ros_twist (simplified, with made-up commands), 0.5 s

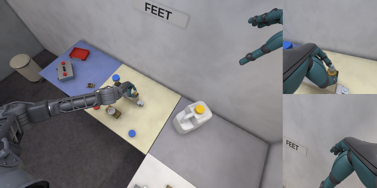R 618 -43 1415, 21 49 -84, 91 22 36, 96, tips 15 -12 123, 21 106 124, 4 106 125, -13 107 122. L 524 289 927, 28 -45 -85, -84 -54 1, 10, tips 17 -28 124, 20 -62 125, 7 -44 64, -10 -42 57. Camera 214 35 1674, 39 25 -89, 55 -84 0

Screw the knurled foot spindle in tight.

right_twist: {linear: {x: 0.000, y: 0.000, z: 0.000}, angular: {x: 0.00, y: 0.00, z: 0.00}}
right_gripper: {position: 0.096}
right_thumb: {thumb_x: 0.000, thumb_y: 0.000, thumb_z: 0.000}
right_index: {index_x: 0.000, index_y: 0.000, index_z: 0.000}
right_middle: {middle_x: 0.000, middle_y: 0.000, middle_z: 0.000}
right_ring: {ring_x: 0.000, ring_y: 0.000, ring_z: 0.000}
left_twist: {linear: {x: 0.001, y: 0.000, z: -0.002}, angular: {x: 0.01, y: 0.01, z: -0.35}}
left_gripper: {position: 0.001}
left_thumb: {thumb_x: 0.000, thumb_y: 0.000, thumb_z: 0.000}
left_index: {index_x: 0.000, index_y: 0.000, index_z: 0.000}
left_middle: {middle_x: 0.000, middle_y: 0.000, middle_z: 0.000}
left_ring: {ring_x: -0.002, ring_y: -0.002, ring_z: -0.002}
